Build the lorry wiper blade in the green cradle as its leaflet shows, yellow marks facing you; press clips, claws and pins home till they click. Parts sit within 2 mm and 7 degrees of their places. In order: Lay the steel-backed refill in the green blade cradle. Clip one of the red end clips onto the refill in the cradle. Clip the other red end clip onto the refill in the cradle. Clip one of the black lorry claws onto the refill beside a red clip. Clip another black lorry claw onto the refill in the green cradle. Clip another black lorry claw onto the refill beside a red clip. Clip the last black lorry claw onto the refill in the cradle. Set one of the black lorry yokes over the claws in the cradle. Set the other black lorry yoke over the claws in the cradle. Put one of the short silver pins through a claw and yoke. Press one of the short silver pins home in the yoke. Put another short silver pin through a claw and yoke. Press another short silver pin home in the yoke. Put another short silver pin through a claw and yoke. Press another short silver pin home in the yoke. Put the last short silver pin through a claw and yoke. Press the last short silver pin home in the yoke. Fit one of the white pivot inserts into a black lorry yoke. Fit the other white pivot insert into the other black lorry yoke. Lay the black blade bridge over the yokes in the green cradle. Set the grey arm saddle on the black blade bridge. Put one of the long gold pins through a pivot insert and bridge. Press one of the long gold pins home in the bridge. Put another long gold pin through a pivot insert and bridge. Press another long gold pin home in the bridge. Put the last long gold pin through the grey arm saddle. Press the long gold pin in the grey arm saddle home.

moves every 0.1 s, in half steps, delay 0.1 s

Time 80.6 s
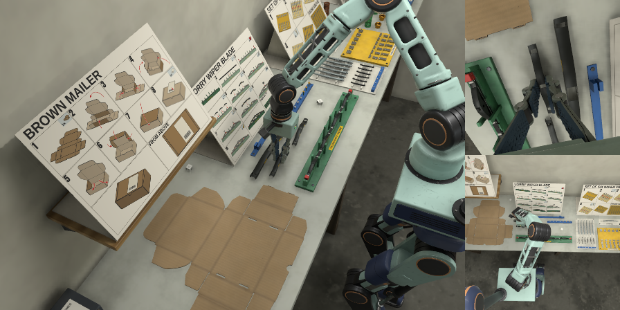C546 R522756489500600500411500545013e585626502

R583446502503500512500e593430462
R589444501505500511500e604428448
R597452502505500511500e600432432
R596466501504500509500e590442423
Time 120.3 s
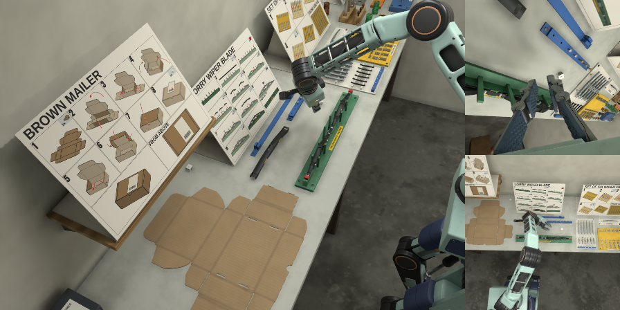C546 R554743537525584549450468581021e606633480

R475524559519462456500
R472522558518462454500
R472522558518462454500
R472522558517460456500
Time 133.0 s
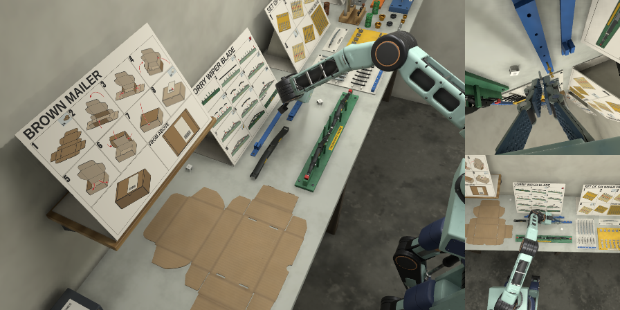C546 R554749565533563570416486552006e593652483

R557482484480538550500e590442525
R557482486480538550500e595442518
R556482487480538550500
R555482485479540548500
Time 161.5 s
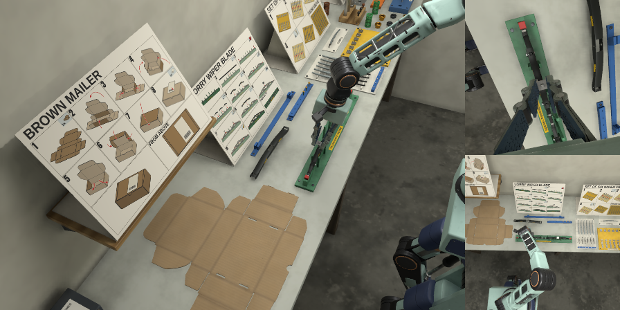C546 R554742490487599507412485545016e635622482

R500500500502500499500
hold
hold
R500504500
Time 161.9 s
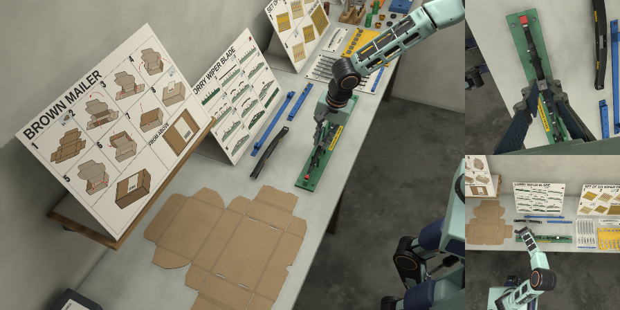C546 R555743491487599507412485545016e635622482

R500508500
R500508500
R500506500
R498504501
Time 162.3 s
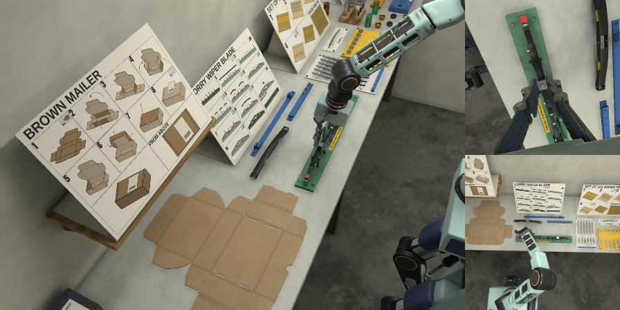C546 R555744491487599507412485545016e635623483

R496502502
R495502503497500493500
R495502503491500486500
R495504503490500483500
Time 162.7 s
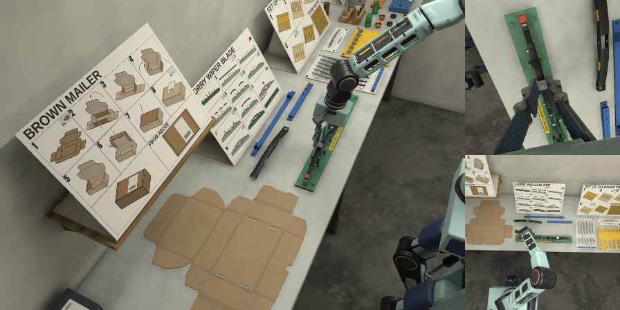C546 R555745491489599506412487545016e633624484

R496504502492500484500
R498508501496500491500
R500510500
R500512500
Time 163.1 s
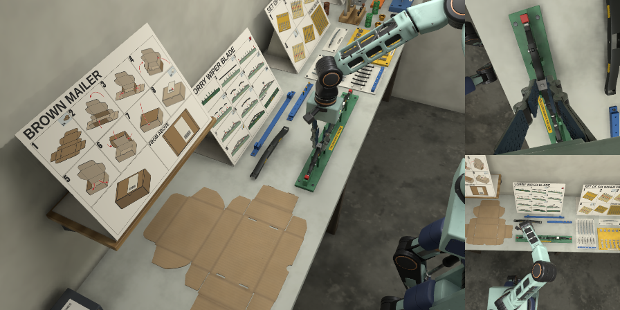C546 R554746491501600500411501546016e628630487

R500512500e499510507
R500508500
R500506500500500500500
hold
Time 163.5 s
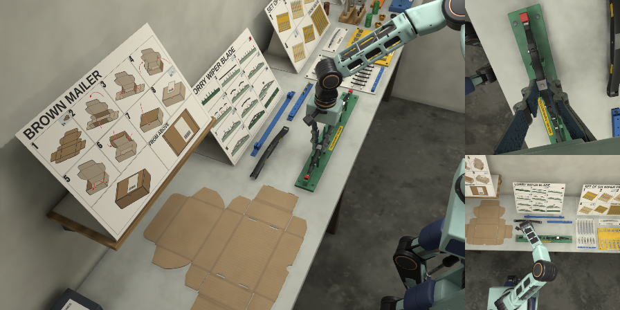C546 R554747491500600500411500546016e628631488

hold
R498500501
hold
hold
hold
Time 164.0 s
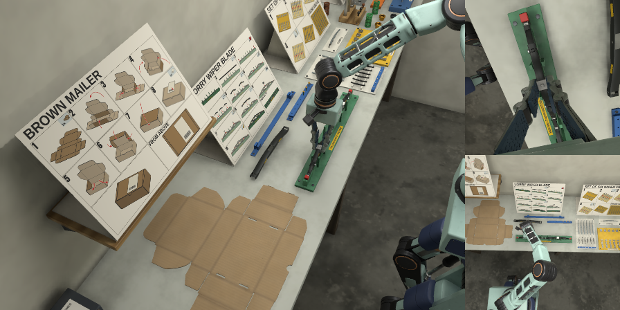C546 R554747491501600500411501546016e628631488

R500502500501500502510
R500502500501500502509
R500500500500500500500
hold
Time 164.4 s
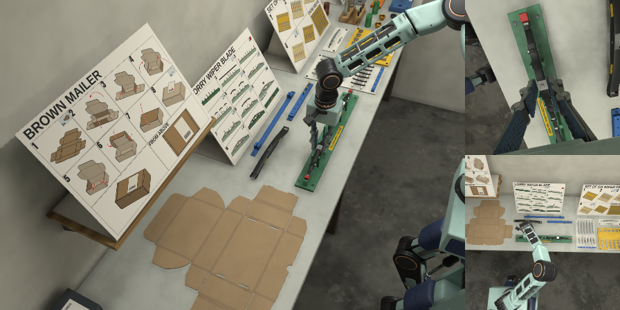C546 R554748491500600500411500546026e628631488

R500494500
R500482500
R492470502
R472462507
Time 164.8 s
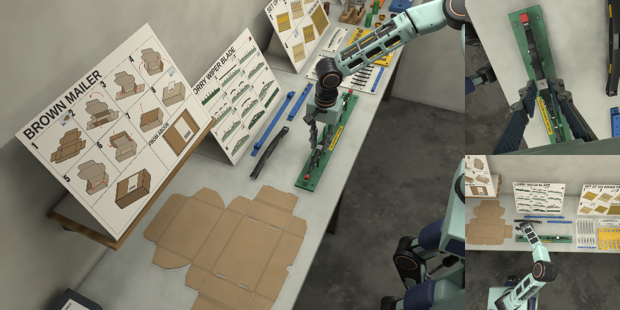C546 R554746491500600500411500546025e629630487

R449470514499502498505
R425496520
R412520525500502500500
R408532526500502500500e425566514
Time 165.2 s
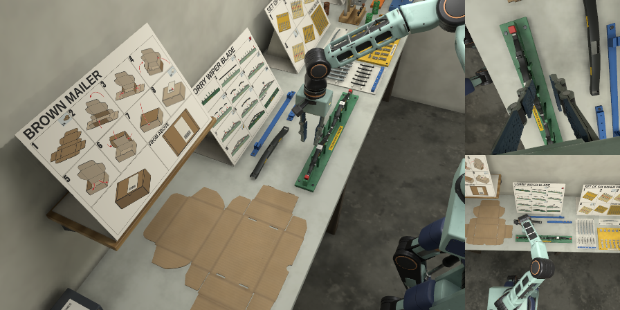C546 R544740494501600499411501546030e622632487

R410536526501504502500
R415538526501504502500
R420534523
R434528519501502502500
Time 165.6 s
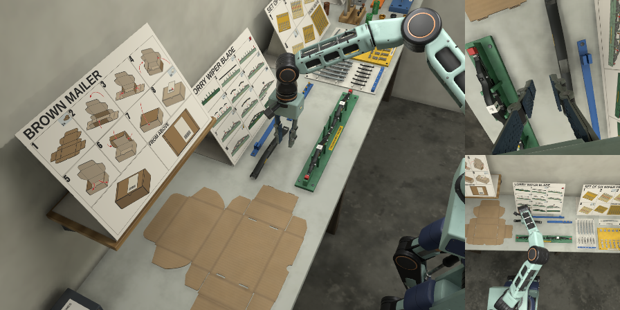C546 R524748500501600498413502548030e605647489

R453518514
R479508508
R495502503
hold
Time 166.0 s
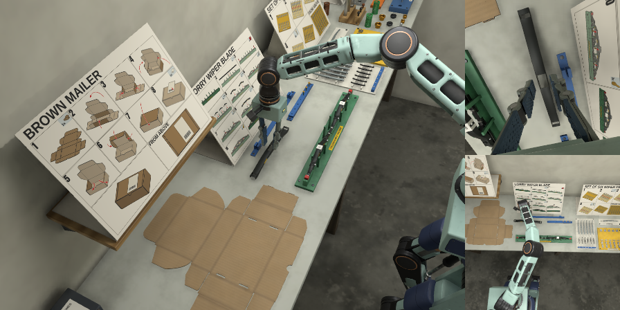C546 R514752502501600498413502549030e595656486

hold
hold
hold
R502500499
hold
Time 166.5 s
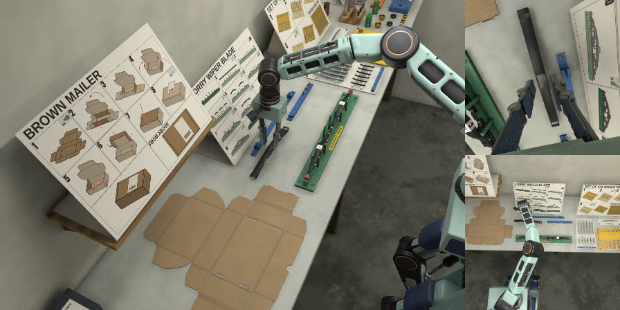C546 R514752502500600499413501549030e596655486

hold
hold
R501518502
R501534502501500502500
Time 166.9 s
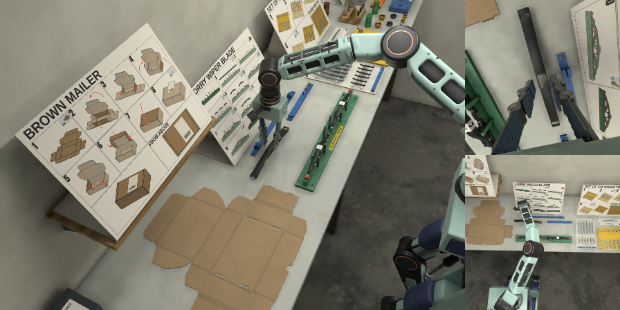C546 R514752502500600499413501549030e596655487

R500534500
R500518500
R500508500
hold
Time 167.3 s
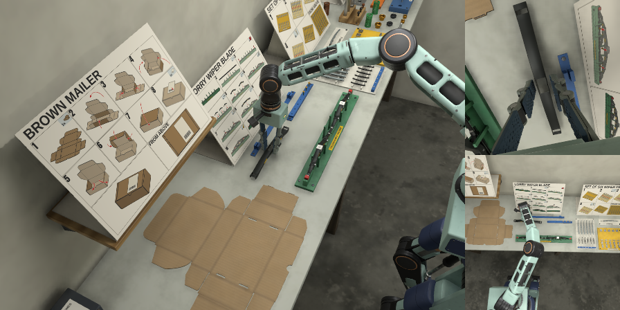C546 R514758502500600499413500549030e596658487

hold
R502500499500500500469
hold
hold
hold
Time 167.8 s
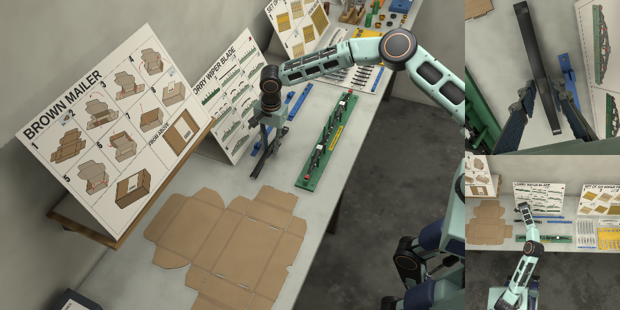C546 R515758502500600499413500549024e596658487

hold
hold
hold
hold
R500490500e504500503
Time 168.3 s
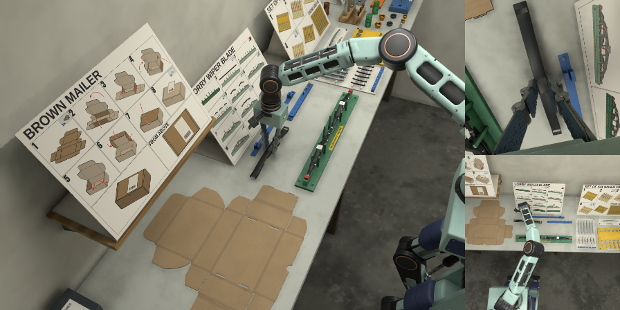C546 R515758502500600499413500549020e596658487

R505478502e511492504
R530466508502500504500
R559456516503500505500
R582452523503498507500
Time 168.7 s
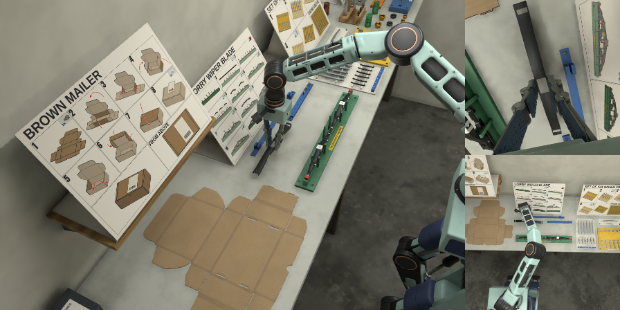C546 R519753503498600501413498549020e599654488

R594454524503498507500
R598458524503498505500e605438510
R599460526503498505500
R600464527502498508500
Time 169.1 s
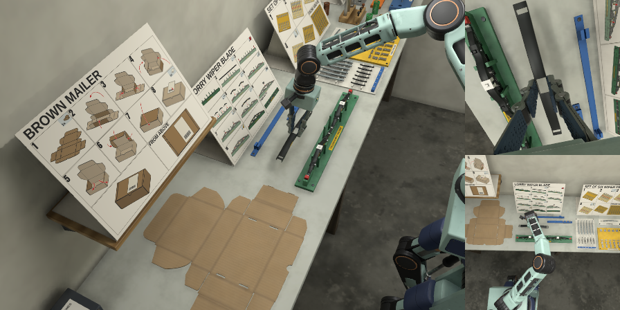C546 R539743509492600504413491548020e620639491

R601464525502498508500
R603466524503498507500
R596476525503498507500e596468478
R574502520503498505500e570490488
